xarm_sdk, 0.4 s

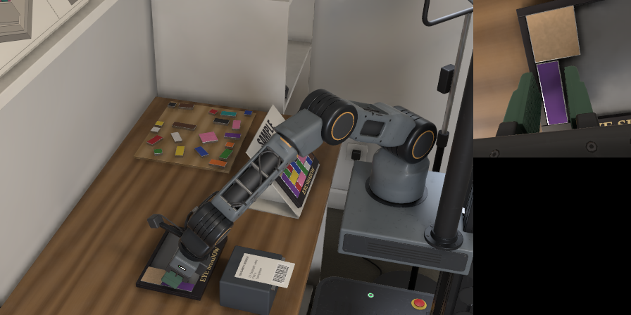R 511 452 41, 46 -3 -89, -4 -100 1, 27. Base. Camera 110 1479 1111, 20 -80 -57, -97 -25 1
arm.set_servo_cartesian([510.5, 452.0, 41.3, 179.5, -27.7, -2.3])
arm.set_gripper_position(246)
base.move(0.0, 0.0, 0.0)

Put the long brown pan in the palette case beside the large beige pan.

arm.set_servo_cartesian([529.2, 384.8, 61.0, 179.7, -24.0, -21.0])
